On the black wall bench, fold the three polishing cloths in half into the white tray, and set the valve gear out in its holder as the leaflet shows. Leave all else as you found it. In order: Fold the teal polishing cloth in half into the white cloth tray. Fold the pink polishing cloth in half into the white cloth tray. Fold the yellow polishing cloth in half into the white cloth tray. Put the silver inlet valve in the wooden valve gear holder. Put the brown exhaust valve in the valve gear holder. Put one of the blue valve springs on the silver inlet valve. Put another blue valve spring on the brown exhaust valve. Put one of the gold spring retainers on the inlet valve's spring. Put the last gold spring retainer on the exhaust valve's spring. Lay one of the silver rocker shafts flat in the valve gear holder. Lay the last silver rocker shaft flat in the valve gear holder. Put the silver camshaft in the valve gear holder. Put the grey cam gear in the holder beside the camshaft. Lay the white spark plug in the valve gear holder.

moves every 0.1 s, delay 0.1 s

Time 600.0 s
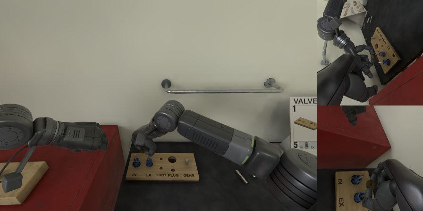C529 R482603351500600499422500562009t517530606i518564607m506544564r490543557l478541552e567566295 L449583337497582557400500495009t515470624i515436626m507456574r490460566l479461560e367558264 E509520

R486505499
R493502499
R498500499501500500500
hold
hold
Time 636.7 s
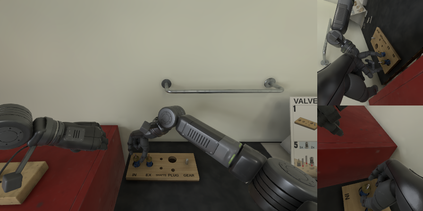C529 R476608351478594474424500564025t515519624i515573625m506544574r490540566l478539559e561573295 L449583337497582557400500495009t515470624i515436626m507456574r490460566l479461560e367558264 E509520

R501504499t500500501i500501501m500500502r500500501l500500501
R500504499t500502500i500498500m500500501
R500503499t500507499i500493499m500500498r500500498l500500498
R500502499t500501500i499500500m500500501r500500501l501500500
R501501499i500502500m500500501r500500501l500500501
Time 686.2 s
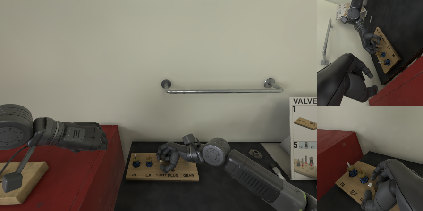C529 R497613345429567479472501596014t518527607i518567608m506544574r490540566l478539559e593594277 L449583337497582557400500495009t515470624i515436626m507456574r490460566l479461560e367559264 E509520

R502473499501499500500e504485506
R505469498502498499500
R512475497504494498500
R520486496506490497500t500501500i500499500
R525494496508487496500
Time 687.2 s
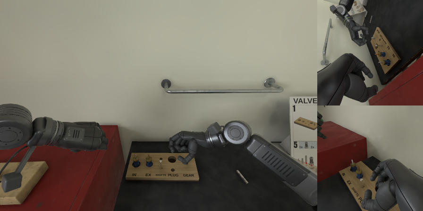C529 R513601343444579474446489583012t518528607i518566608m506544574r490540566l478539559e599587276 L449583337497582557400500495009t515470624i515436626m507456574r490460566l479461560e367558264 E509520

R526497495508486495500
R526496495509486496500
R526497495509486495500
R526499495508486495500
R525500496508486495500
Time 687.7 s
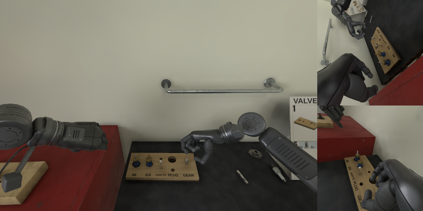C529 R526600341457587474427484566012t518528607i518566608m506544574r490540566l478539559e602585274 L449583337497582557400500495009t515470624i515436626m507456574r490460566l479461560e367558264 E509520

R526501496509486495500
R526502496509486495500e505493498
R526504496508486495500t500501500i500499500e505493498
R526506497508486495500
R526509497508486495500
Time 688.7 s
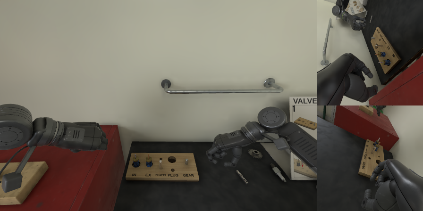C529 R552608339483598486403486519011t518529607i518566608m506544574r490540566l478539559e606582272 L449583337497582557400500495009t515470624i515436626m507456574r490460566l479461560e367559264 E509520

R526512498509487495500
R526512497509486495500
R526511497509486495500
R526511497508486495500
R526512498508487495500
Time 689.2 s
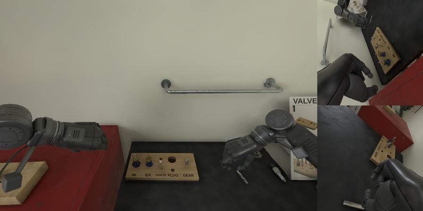C529 R565614338493600499400493495011t518529607i518566608m506544574r490540566l478539559e608582271 L449583337497582557400500495009t515470624i515436626m507456574r490460566l479461560e367559264 E509520

R521510498507489496500
R516507498505491497500
R509503498503495498500
hold
hold
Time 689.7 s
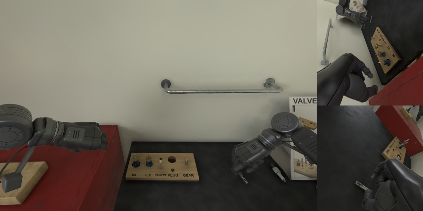C529 R574618338498600507402500480011t518529607i518566608m506544574r490540566l478539559e609582269 L449583337497582557400500495009t515470624i515436626m507456574r490460566l479461560e367559264 E509520

hold
hold
hold
R499499499
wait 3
R500500499
R500502499e501497501
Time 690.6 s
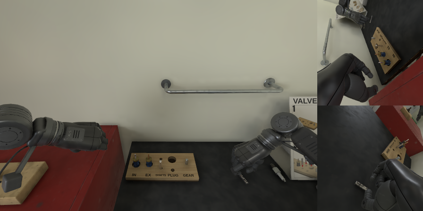C529 R573618338498600507402500480011t518529607i518566608m506544574r490540566l478539559e609582269 L449583337497582557400500495009t515470624i515436626m507456574r490460566l479461560e367559264 E509520

R501504499
R501504499
R501505499
R500505499
R500505499
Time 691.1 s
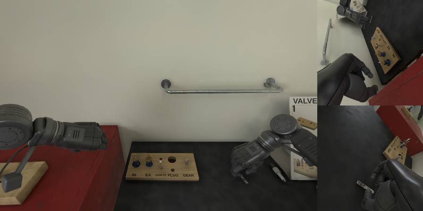C529 R573620338498600507402500480011t518529607i518566608m506544574r490540566l478539559e610582269 L449583337497582557400500495009t515470624i515436626m507456574r490460566l479461560e367559264 E509520

R500505499
R501505499
R501505499
R500503499
R500501499
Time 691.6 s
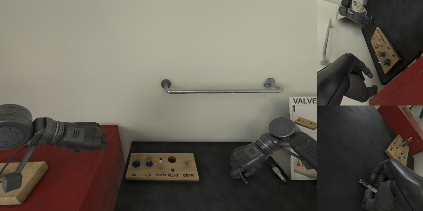C529 R573624338498600507402500480011t518529607i518566608m506544574r490540566l478539559e610583269 L449583337497582557400500495009t515470624i515436626m507456574r490460566l479461560e367559264 E509520

hold
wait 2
R500500499
hold
R500501499
hold
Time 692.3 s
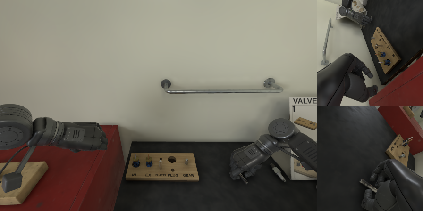C529 R573624338498600507402500480011t518529607i518566608m506544574r490540566l478539559e609583269 L449583337497582557400500495009t515470624i515436626m507456574r490460566l479461560e367559264 E509520

R501501499
hold
R500501499
hold
R500501499
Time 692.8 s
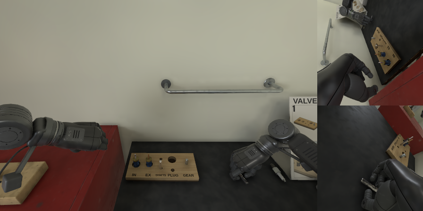C529 R573625338498600507402500480011t518529607i518566608m506544574r490540566l478539559e609584268 L449583337497582557400500495009t515470624i515436626m507456574r490460566l479461560e367559264 E509520

hold
R500501499
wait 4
Rt500504500i500495501
hold
Rt500504500
Ri501495500
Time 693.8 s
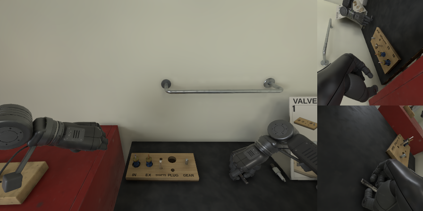C528 R573625338498600507402500480007t518531607i518563608m506544574r490540566l478539559e609584269 L449583337497582557400500495009t515470624i515436626m507456574r490460566l479461560e367559264 E509520

Rt500502500i501495500
Rt500502500i501495500
R502500499t500503500i500495500
Rt500503500i500495500
Rt500499499i500499499
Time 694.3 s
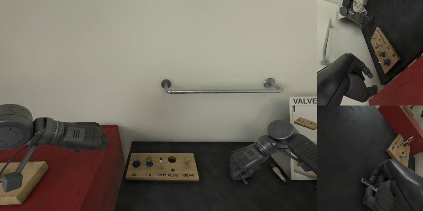C529 R573625338498600507402500480001t518535607i519557608m506543574r490540566l478539559e609584269 L449583337497582557400500495009t515470624i515436626m507456574r490460566l479461560e367559264 E509520

Rt500501498i500498498m500500499r500500499l501500499
Rt501503498i501497498m500500497r500500497l501500497
hold
R501500499m500500497r500500497l501500497
Ri500497499m500500497r500500497l500500498
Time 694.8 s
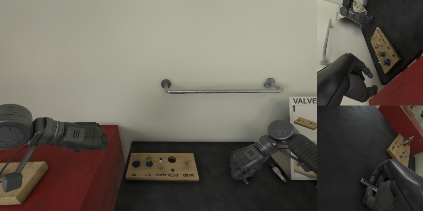C529 R573626338498600507402500480000t518535606i519556607m506544571r490540563l479539557e609584268 L449583337497582557400500495009t515470624i515436626m507456574r490460566l479461560e367559264 E509520

Rt500503498m500500497l500500498
Rm500500497r500501497l500500498
Rm500500497l500501498
hold
Rt500503499m500501498r500501499l500501499
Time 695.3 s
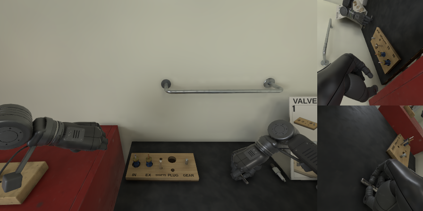C528 R573626338498600507402500480000t518535606i519556607m506544567r490540559l479540554e609584269 L449583337497582557400500495009t515470624i515436626m507456574r490460566l479461560e367559264 E509520

hold
hold
Rr500501499
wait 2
R500498499
R500496499
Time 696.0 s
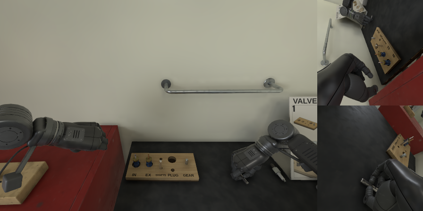C529 R573626338498600507402500480000t518535606i519556607m506545565r490542558l478541553e609584269 L449583337497582557400500495009t515470624i515436626m507456574r490460566l479461560e367559264 E509520

R500493500
R500490500
R500488499
R500488499
R500488499
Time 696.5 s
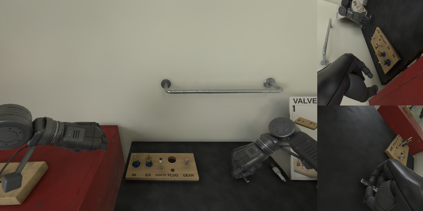C529 R573623338498600507402500480000t518535606i519556607m506545565r490542558l478541553e609583269 L449583337497582557400500495009t515470624i515436626m507456574r490460566l479461560e367559264 E509520

R500489499
hold
hold
hold
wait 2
R496493499
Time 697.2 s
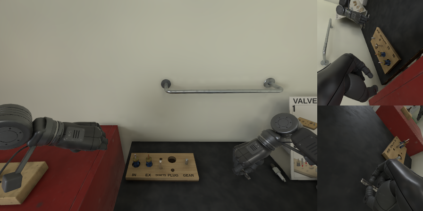C529 R573619338498600507402500480000t518535606i519556607m506545565r490542558l478541553e610581269 L449583337497582557400500495009t515470624i515436626m507456574r490460566l479461560e367559264 E509520

R491488498500502500500
R483483497500504500500
R478483497500505500500
R472488498500505500500
R468495498500504500500
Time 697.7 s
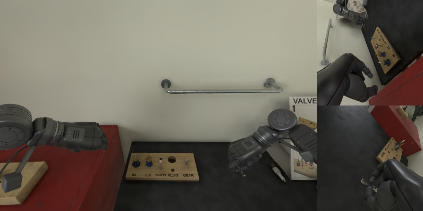C529 R566613337499600507401500485000t518535606i519556607m506545565r490542558l478541553e610581269 L449583337497582557400500495009t515470624i515436626m507456574r490460566l479461560e367559264 E509520

R465500498500504500500
R465501498500504500500e493503506
R466501498500505500500
R466500497500504501500
R466500497500504501500
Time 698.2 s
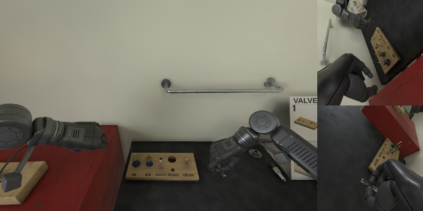C529 R549613337500600506400500492000t518535606i519556607m506545565r490542558l478541553e606582272 L449583337497582557400500495009t515470624i515436626m507456574r490460566l479461560e367558264 E509520

R466500498500504500500
R465500498501504500500
R465500498501504500500
R466501498500504500500i501496498
R467501498500504501500
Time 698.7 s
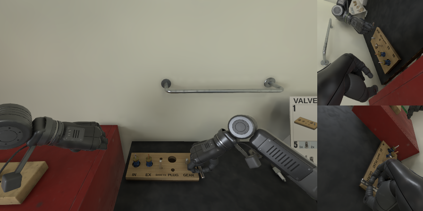C529 R532614336500600507400500499000t518535606i519556607m506545565r490542558l478541553e601584276 L449582337497582557400500495009t515470624i515436626m507456574r490460566l479461560e367558264 E509520

R468504498500503501500
R470509499500502500500e485503508
R475510499500501500500
R483507500
R491504499
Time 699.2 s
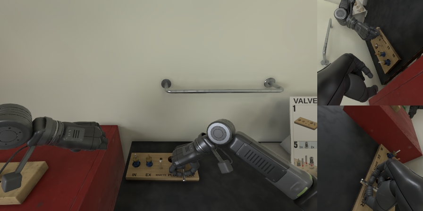C529 R517618336501600506400500503000t518535606i519555607m506545565r490542558l478541553e593586281 L449583337497582557400500495009t515470624i515436626m507456574r490460566l479461560e367558264 E509520

hold
hold
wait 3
R502499499
hold
hold
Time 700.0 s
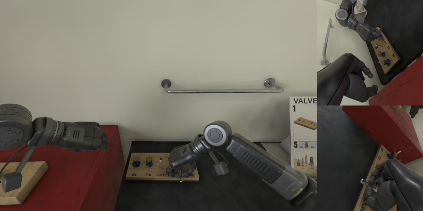C529 R516618336500600506400500503000t518535606i519555607m506545565r490542558l478541553e592587281 L449583337497582557400500495009t515470624i515436626m507456574r490460566l479461560e367558264 E509520

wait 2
R501500500
R501501501
R501502501
hold
R500501499
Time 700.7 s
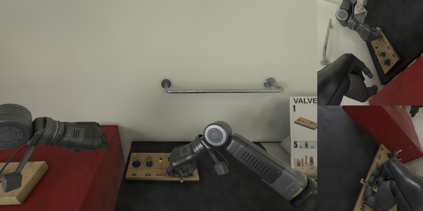C529 R516619337500600506400500503000t518535606i519555607m506545565r490542558l478541553e591587281 L449583337497582557400500495009t515470624i515436626m507456574r490460566l479461560e367558264 E509520

hold
hold
R501500499
hold
R501499499
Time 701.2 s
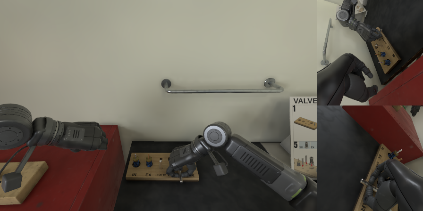C529 R516620337500600506400500503000t518535606i519555607m506545565r490542558l478541553e591587281 L449583337497582557400500495009t515470624i515436626m507456574r490460566l479461560e367558264 E509520

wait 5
Rt500503499
Rt500501499i500498499
Rt500499500i500501500
hold
R501499499t500498500i500502500
Rt500497500i500502500
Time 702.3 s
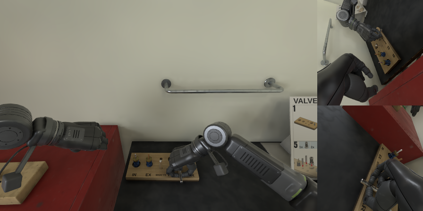C529 R516620337500600506400500503001t518534606i519556607m506545565r490542558l478541553e591587281 L449583337497582557400500495009t515470624i515436626m507456574r490460566l479461560e367558264 E509520

Rt500496500i499504500
Rt500494500i499509500m500499504r500499503l500499502
Rt500496500m500500506r500499504l500499504
Rm500499507l500499503
Rm500500505r500500502
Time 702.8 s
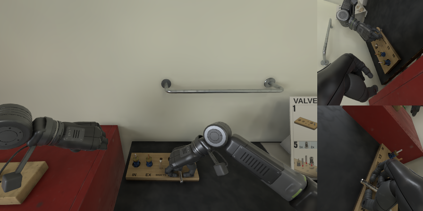C529 R516620337500600506400500503012t517528606i518565607m506544568r490541560l478540555e591587281 L449583337497582557400500495009t515470624i515436626m507456574r490460566l479461560e367558264 E509520

Ri499501501r500500502l501500502
Rm500500502r500500502
Rr500500502
Rr500500502l500500502
Rr500500502
hold
Rr500499501
R501499499501500500500
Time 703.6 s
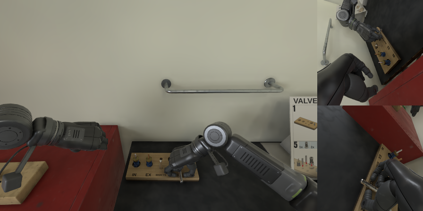C529 R516620337500600506400500503013t518527606i517566608m506543574r490541565l478539559e591587281 L449583337497582557400500495009t515470624i515436626m507456574r490460566l479461560e367558264 E509520

R501498498503500500500
R501497497506500500500
R501496496510499500500
R501496495513499500500
R501497495514499500500
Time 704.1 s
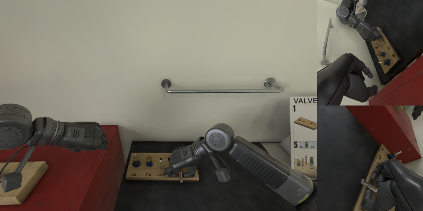C529 R516619336500599516400500502013t518527606i517567608m506543574r490540566l478539559e594588279 L449583337497582557400500495009t515470624i515436626m507456574r490460566l479461560e367558264 E509520

R501498495514499500500i500499500
R501498496514499500500
R501499495513500500500
R500499495513500501500
R501499496514499501500t500501501
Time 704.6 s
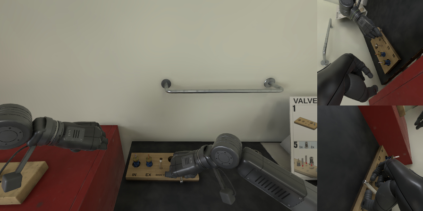C529 R516618336501592539400500501012t518527606i517566608m506543574r490540566l478539559e599590274 L449583337497582557400500495009t515470624i515436626m507456574r490460566l479461560e367558264 E509520

R501500496514499500500
R501500496514499500500
R500500495514499500500
R501499496513499500500
R501500497511500500500
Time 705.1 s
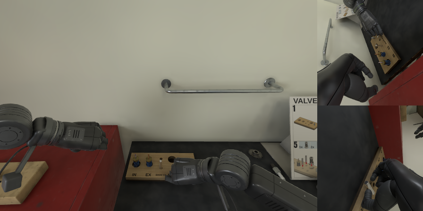C529 R516618335500580559400500500012t518528607i517566608m506543574r490540566l478539559e604594269 L449583337497582557400500495009t515470624i515436626m507456574r490460566l479461560e367558264 E509520

R501500498508500500500
R501499498505500500500
hold
hold
R500499499
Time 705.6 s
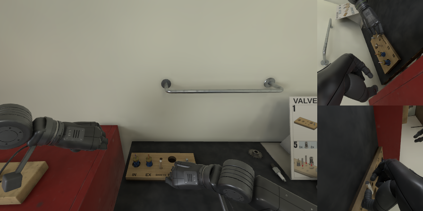C529 R516618335500574567400500499012t518528607i517566608m506543574r490540566l478539559e605596265 L449583337497582557400500495009t515470624i515436626m507456574r490460566l479461560e367559264 E509520

Ri500499500
R500501499
R501502499
R501504499500499500500t500501500
R501504499
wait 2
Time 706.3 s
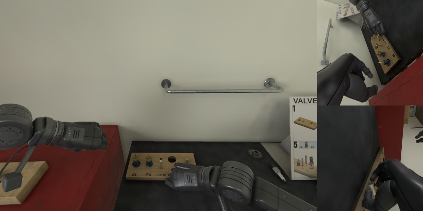C529 R516620335499574567400500499010t518529607i517565608m506543574r490540566l478539559e605597265 L449583337497582557400500495009t515470624i515436626m507456574r490460566l479461560e367559264 E509520

hold
Rt500503500i501496500
Rt500504500i501494500
hold
Rt500503499i501494499
Ri501494500
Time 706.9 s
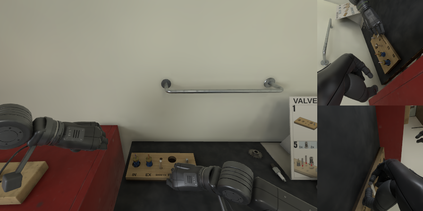C529 R516620335499574567400500499004t518533607i518560608m506543574r490540566l478539559e605597265 L449583337497582557400500495009t515470624i515436626m507456574r490460566l479461560e367559264 E509520

Rt500502500i500495500
Rt500498500i499500500
Rt500501499i500499498m500500499r500500499
Rt500503497i501496497m500500497r500500497l501500497
hold
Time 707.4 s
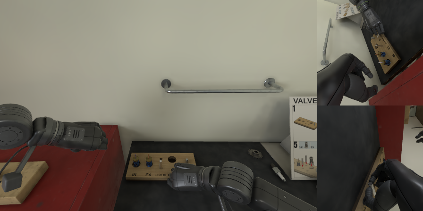C529 R516620335499574567400500499001t518534606i519556608m506544574r490540565l478539559e605597265 L449583337497582557400500495009t515470624i515436626m507456574r490460566l479461560e367559264 E509520

Rt501504499i501495499m500500497r500500497
Rt500503499m500500497r500500497l500500498
Rm500500497r500500497l500500498
Rt500504499i500495498m500500497r500500497l500501498
hold
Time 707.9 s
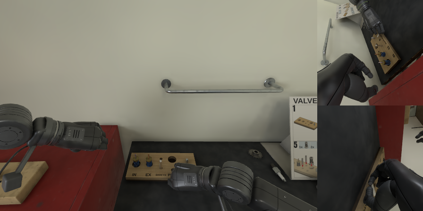C529 R516620335499574567400500499000t518535606i519555608m506544569r490540560l479540555e605597265 L449583337497582557400500495009t515470624i515436626m507456574r490460566l479461560e367559264 E509520

Ri501495497m500500497r500501497l500501498
hold
Rm500500497l500501498
Rr499501499l500501498
hold
R501497500498501501500t501504498m500501499r500501499
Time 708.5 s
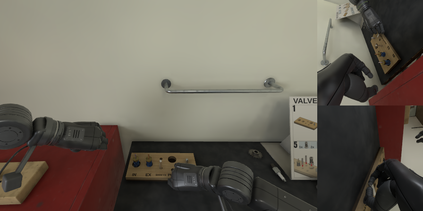C529 R516620335499574567400500499000t517535606i519554608m507544564r490541557l478542552e605597265 L449583337497582557400500495009t515470624i515436626m507456574r490460566l479461560e367559264 E509520

R501493500496502502500
R501488501494504504500
R500485501491505505500r499502499
R500485503489506506500
R500487504489506507500
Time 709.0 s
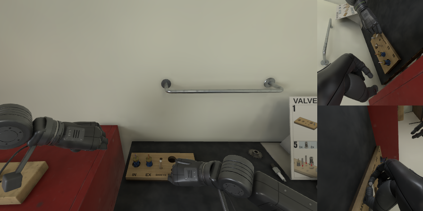C529 R516616335499579561400496503000t518535606i519554608m506545563r490542556l478542551e604596267 L449583337497582557400500495009t515470624i515436626m507456574r490460566l479461560e367559264 E509520

R499491505489507507500
R499491506489507506500
R500492506489507506500
R500492506489506506500
R500493506489506506500
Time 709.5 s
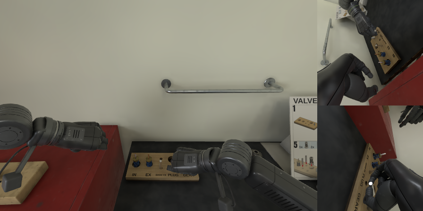C529 R516612337495589545402487516000t518535606i519554608m506545563r490543556l478542551e602594270 L449583337497582557400500495009t515470624i515436626m507456574r490460566l479461560e367559264 E509520

R499492506489507506500
R499492506489507506500
R499492506489507506500
R500493506489506507500
R500494506489506507500
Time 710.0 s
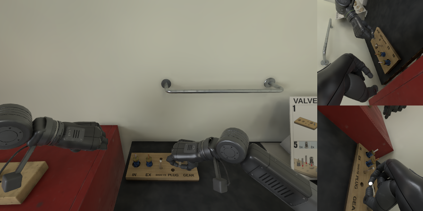C529 R515609340490596528407481531000t518535606i519554608m506545563r490543556l478542551e598592274 L449583337497582557400500495009t515470624i515436626m507456574r490460566l479461560e367558264 E509520

R500493506489507506500
R500492506489507506500
R499492506489507506500
R500494506489507506500
R499494506489507506500
